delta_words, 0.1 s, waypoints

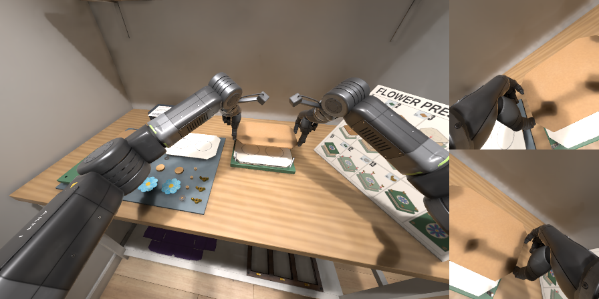R 275 332 461, -6 100 2, 17 -1 99, 39, tips 14 10 124, 15 85 125, 6 44 75, -10 40 66, -22 39 59. L 43 332 499, 6 100 0, -16 1 -99, 40, tips 15 -9 125, 15 -84 126, 6 -44 74, -10 -40 66, -22 -39 60. Base. Head 0 30. Camera 433, 0 65 76, 100 0 0

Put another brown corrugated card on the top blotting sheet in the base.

R left 6 down 4 near 8 tipleft 1 close 2t507501500i501500501m500499499r500500500l501500500 L right 3 down 4 near 9 tipright 1 close 3t507498500i502501499m500499500r500500500l500500500 B500500500 E499500
